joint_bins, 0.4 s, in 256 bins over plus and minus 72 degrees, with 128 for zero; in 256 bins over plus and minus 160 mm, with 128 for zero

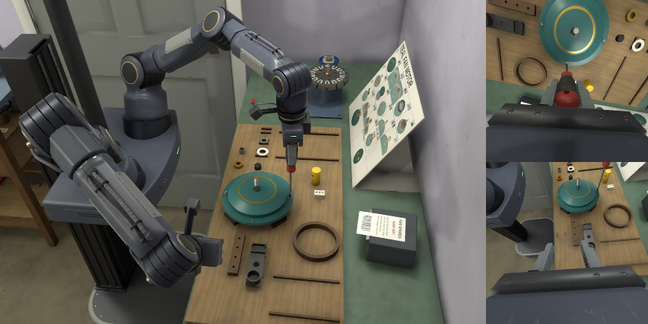R joints 50 26 9 78 15 93 -132, 389 -419 212, 1 71 -71, 100 -2 0, 50. L joints -23 66 33 47 -45 89 -123, 549 -107 200, 0 0 -100, -13 99 0, 33. Torso joints 530. Base. Camera 605 -986 958, -15 74 -66, 99 15 -6

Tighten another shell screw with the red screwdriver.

128 128 128 128 128 128 128 117 124 125 118 128 137 127 192 0 128 128 128 128
